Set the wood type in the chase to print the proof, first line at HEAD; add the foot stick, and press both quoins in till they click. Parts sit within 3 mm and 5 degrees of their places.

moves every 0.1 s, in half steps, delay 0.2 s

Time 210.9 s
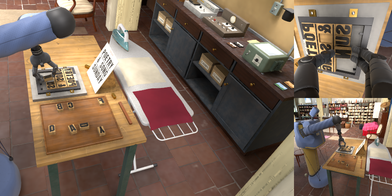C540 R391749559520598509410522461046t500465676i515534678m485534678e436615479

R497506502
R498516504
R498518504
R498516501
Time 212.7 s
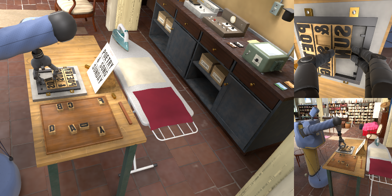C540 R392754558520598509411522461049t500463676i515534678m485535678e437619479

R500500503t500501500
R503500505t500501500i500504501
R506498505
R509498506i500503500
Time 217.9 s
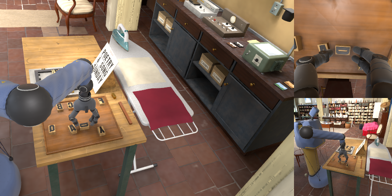C540 R464757477500600500592500538056t500460677i515538678m485539678e442632378

R498508501e501504502
hold
hold
hold
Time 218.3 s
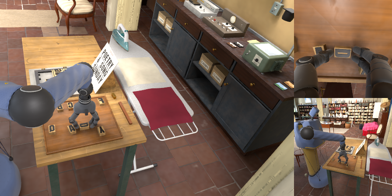C540 R464760477500600500592500538056t500460676i515538678m485539678e443633379

Rt500508500i500494500m500492500
Rt500510500m500490500
Rt500505500i500494500m500495500
Rt500501500i500499500m500499500
Rt500505499i500496499m500496499
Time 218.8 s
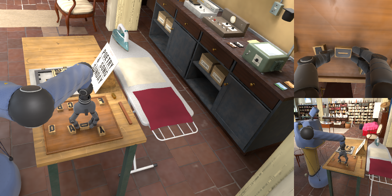C540 R464760477500600501592500538047t500465677i515535679m485534679e442633379

Rt500509498i500493498m500493498
Rt500511497i500492498m500491498
Rm500492498
R497494502t500511497i500492498m500491498
R497486502
R493472505500496500500
R488458511500488500500
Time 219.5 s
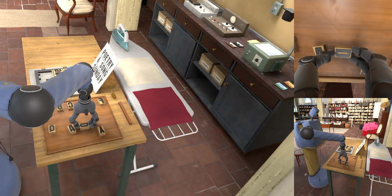C540 R464760477500600501592500538046t500465677i515534678m485534678e442632379

R479452522498478501500
R466454536498466501500e502468530
R456466548497452502500e507468549
R446480559495440503500e514478566
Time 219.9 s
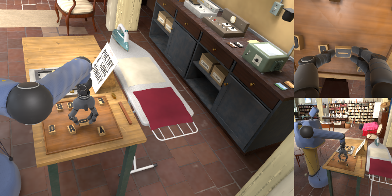C540 R461751481499600500587501549046t500465677i515534678m485534678e442627382

R436490572495428503500e517478583
R425496584495414503500e516472606
R418496592492406503500
R412496598492402503500
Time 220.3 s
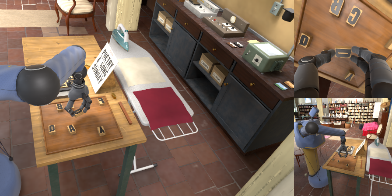C540 R447748497498600496546504589046t500465677i515534678m485534678e445620401

R409498600493400500500e501474641
R410498597494398499500e490470643
R408496599493398497500e482470645
R408498599493398497500e473474643
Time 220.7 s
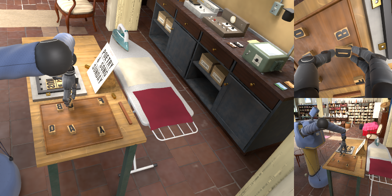C540 R429748518503599490474510596046t500465677i515534678m485534678e445613432

R410500597495400496500e466476636
R411498596497400495500e459476626
R413496592498402494500e457480613
R415498588500404493500e456484601
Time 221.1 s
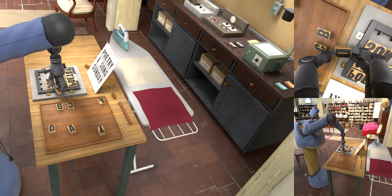C540 R413748537512599491421515559046t500465677i515534678m485534678e438607463

R424498580501414494500e460490582
R432498570501424494500e466492563
R447498557502440496500e475496544
R456500545502452499500e485500530
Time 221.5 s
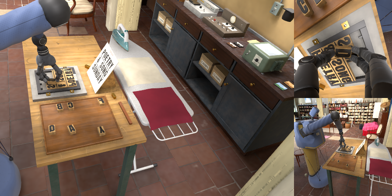C540 R395748557520598501403520489046t500465677i515534678m485534678e428603483

R468500535502464499500
R479502522502478499500
R488502511502488499500
R493500505
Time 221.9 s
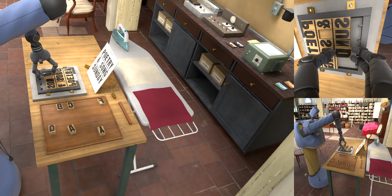C540 R388748565520598507409522464046t500465677i515534678m485534678e425602489

hold
hold
hold
hold
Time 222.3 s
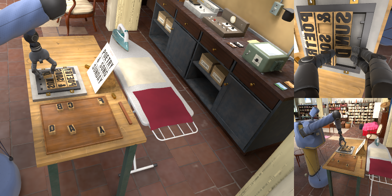C540 R387748566520598508411522461046t500465677i515534678m485534678e425603490

hold
R498500501
hold
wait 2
R497498502
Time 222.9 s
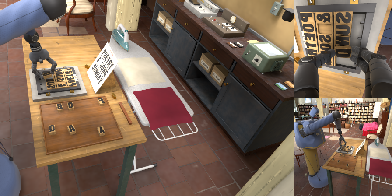C540 R387749566520598508410522461046t500465677i515534678m485534678e425603489

R498496504500498500500
R498496504497498500500
R498498504
R496508505
R498516504
R500518503
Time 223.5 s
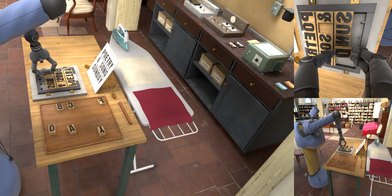C540 R387749567520598507411522460046t500465677i515534678m485534678e425603491

R498516501
R499512498
R501508494
R503502493
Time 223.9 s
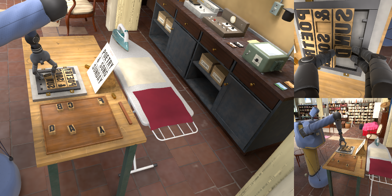C540 R388753567520598507411521460046t500465677i515534678m485534678e425606492

R504500495
hold
R499502498
hold
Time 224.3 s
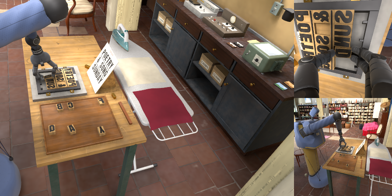C540 R388754566520598508411522460046t500466677i515534678m485534678e426607491

hold
R498498501
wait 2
R497498500
Rt500509498i500493499m500493499
Rt500504499i500497499m500497499
Rt500499500i500501500m500501500
Rt500498500i500502500m500502500
Rt500497500i500503500m500503500
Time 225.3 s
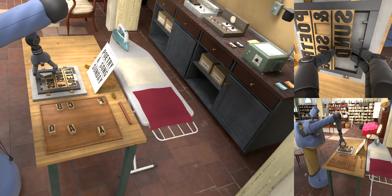C540 R388754566520598508411522460047t500464677i515535678m485534678e426607491

Rm500503500
Rm500504500
hold
Rm500505501
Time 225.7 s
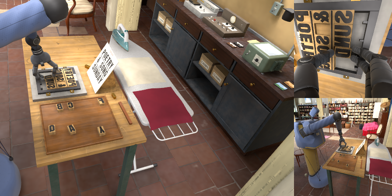C540 R388754566520598507411522460052t500461677i515537678m485534678e426607491

R501500502
R507502503m500505501
R510502503m500505501
R508500504
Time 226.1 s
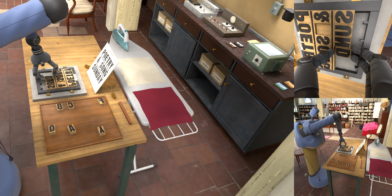C540 R389754566520598507411521460053t500461677i515537678m485536678e427607491

R502496503m500503500
R496494501m500501500
R492486499m500498500
R492480499
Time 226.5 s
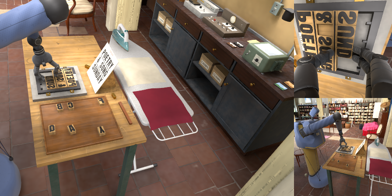C540 R390754566520598507411521460055t500461677i515538678m485540678e427607490

R494480499
R496484501
R499484498500498500500
R501484494500496500500
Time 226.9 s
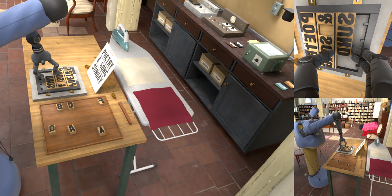C540 R390750566520598508411522460054t500461677i515538678m485538678e426605489

R509490484498490501500
R517494471498486501500
R527498454500478503500e529494436
R535498442498470504500
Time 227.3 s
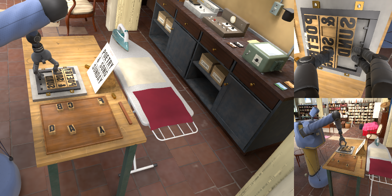C540 R393748561519598509414521453054t500461677i515538678m485538678e428603483

R545496425496462505500
R553498412496456505500
R563498398496448505500e539500350
R566498393495444503500e530500345
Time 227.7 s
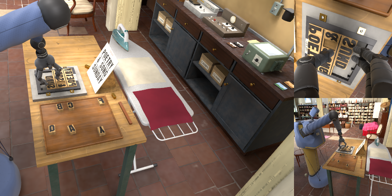C540 R401748547514598511428517432054t500461677i515538678m485538678e436602461

R568496391493444505500e521502346
R566496393492444503500e514504353
R568498391492442503500e505504360
R568498391491444501500e495502371
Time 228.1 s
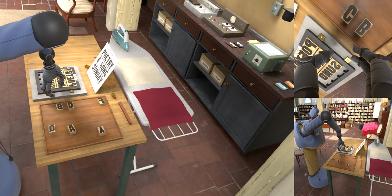C540 R416748523506599511462513408054t500461677i515538678m485538678e441602428

R569496393491444501500e489500383
R568496394491444501500e484500394
R568498394492444499500e481498403
R563498398492446499500e480500416
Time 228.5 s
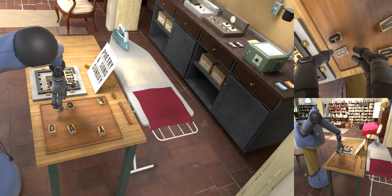C540 R431748499500600507503507400054t500461677i515538678m485538678e438601402

R556496409492452496500e489526415
R550498421492458496500e501564407
R539506436493466497500e505576421
R532514451496474498500e504568443
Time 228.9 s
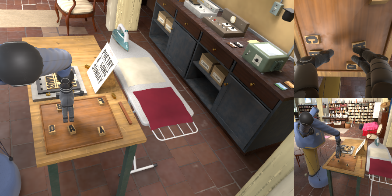C540 R444748476499600502542503409054t500461677i515538678m485538678e435607382

R520516469496482498500e505550465
R510514483496488498500e507540478
R503508490
hold
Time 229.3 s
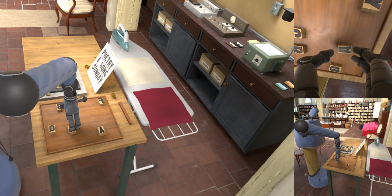C540 R448752469499600501553501415054t500461677i515538678m485538678e436618372

R498498501499500498500
hold
hold
hold
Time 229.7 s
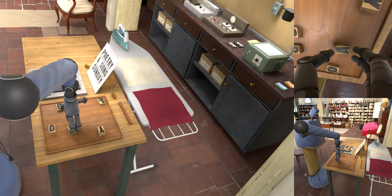C540 R449752469500600500553500415054t500461677i515538678m485538678e436619372

hold
R497496502
hold
R497496502
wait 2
R498508501500498500500t500498500i500501500m500501500e504520492
R498518501500496500500e509538491
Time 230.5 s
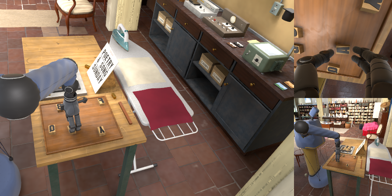C540 R449752469500600500553500415054t500461677i515538678m485538678e436619373

R497528500500496500500e511550488
R498530501e510542493
R496524501
R497512502
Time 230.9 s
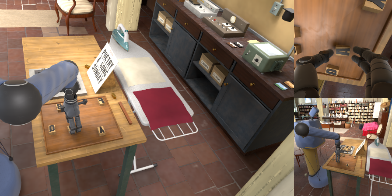C540 R449758469500600500555500416056t500460676i515539678m485538678e438627372

hold
R497500502
hold
hold
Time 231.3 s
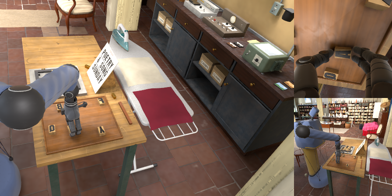C540 R449760469500600500555500416056t500460676i515539678m485538678e439628372

Rt500504500i500496500m500495500
Rt500510500i500495500m500494500
Rt500506500i500495500
Rt500499500i500495500m500499500
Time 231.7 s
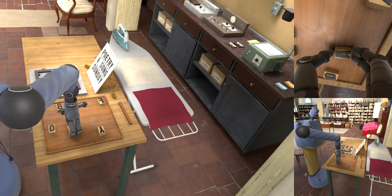C540 R449760469500600500555500416049t500464677i515536678m485535678e439628372

Rt500503499i500497499m500496499
Rt500508498i500495499m500493498
R497496500t500512497i500494498m500492498
R497488500
R495478503i500493498m500492498
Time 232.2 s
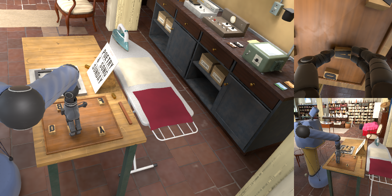C540 R449760469500600500555500416046t500465676i515534678m485534678e438628372

R491464511500504500500
R485454520500510500500
R477454533501516502500
R468458549503522500500e505480528
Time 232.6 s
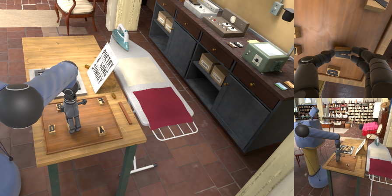C540 R447754471500600500552500414046t500465676i515534678m485534678e438625372

R458472566503530500500e513482547
R449486577504538502500e520496557
R439496591505544504500e525506570
R432498601507550503500e527510581
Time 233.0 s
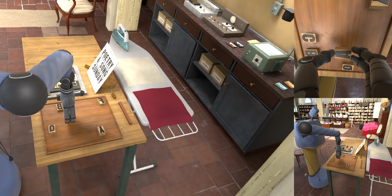C540 R439748485500600503532503405046t500465676i515534678m485534678e441621382

R426496610508554501500e525504592
R424496614508554501500
R424498614507554500500
R425500613509556499500e514508622
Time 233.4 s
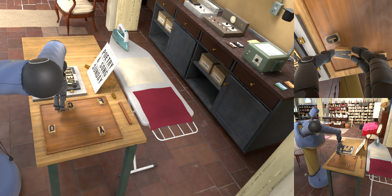C540 R425748508501600507494508400046t500465676i515534678m485534678e446621404

R425498613509556499500e506504630
R424496614509556499500e499504638
R426498610508554497500e491504641
R426498610507554495500e481502647
